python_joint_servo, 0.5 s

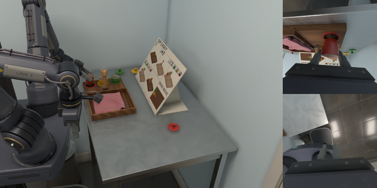R joints 25 -23 29 130 -9 71 10, 235 -228 272, 0 0 -100, -8 -100 0, 22. L joints 95 22 17 130 87 39 -168, 276 466 84, 75 -2 -66, 3 100 0, 54. Torso joints 574. Base. Camera 325 -945 900, 15 81 -56, 99 -17 2
right.servo_j([0.439, -0.403, 0.505, 2.273, -0.163, 1.239, 0.168])
right.gripper.move(0.022)
left.servo_j([1.657, 0.391, 0.297, 2.262, 1.512, 0.682, -2.929])
left.gripper.move(0.054)
torso.move(0.574)
base.move(0.000, 0.000, 0.000)

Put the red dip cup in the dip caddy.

right.servo_j([0.439, -0.403, 0.505, 2.274, -0.163, 1.238, 0.167])
left.servo_j([1.826, 0.543, 0.508, 2.239, 1.519, 0.546, -3.017])
left.gripper.move(0.046)
